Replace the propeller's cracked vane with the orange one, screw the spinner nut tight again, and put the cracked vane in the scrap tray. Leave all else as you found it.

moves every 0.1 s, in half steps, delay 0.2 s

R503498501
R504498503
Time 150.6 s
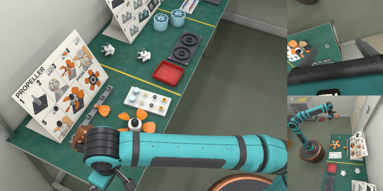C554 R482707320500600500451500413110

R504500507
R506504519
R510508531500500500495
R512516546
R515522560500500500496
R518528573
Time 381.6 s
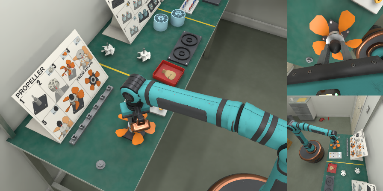C554 R498755400500600500596500527031

hold
R500502500
R500502500
R500504500
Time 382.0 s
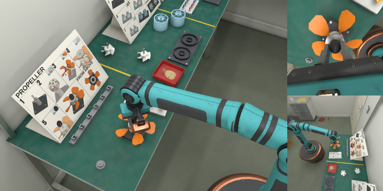C554 R499756400500600500596500527031

R502504501
R502504501
R502504501
R502498501
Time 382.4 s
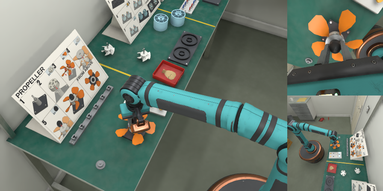C554 R498757400500600500596500527031

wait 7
R502500501
hold
hold
R502500501500512500500
R502500501500524500500
R502500501500540500500
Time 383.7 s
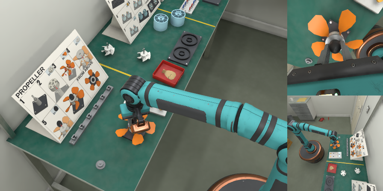C554 R499757400500600500596500527031

R502500500500554500500
R502502500500568500500
R502500500500580502500
R502500500500592502500
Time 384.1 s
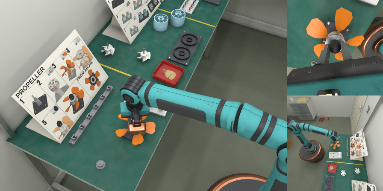C554 R498757400500600500600500506031

R502500502500600500500
R502500502500604500500
R503500501500606500500
R503500501501608502500
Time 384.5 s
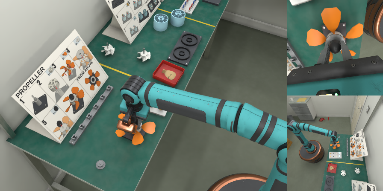C554 R498757400500600500588500453031

R503500500500608500500
R501500501500608500500
R502502501500608500500
R502500501500608500500
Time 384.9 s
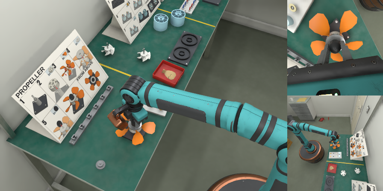C554 R498757400500600500555500417031

R502500501500608500500
R502500500500606500500
R502500500500606500500
R502500500500606500500
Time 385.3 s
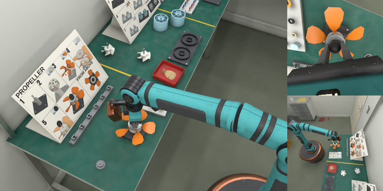C554 R498757400500600500501500400031

R502500500500608500500
R502500499500608500500
R502502499500608500500
R502500499500608500500
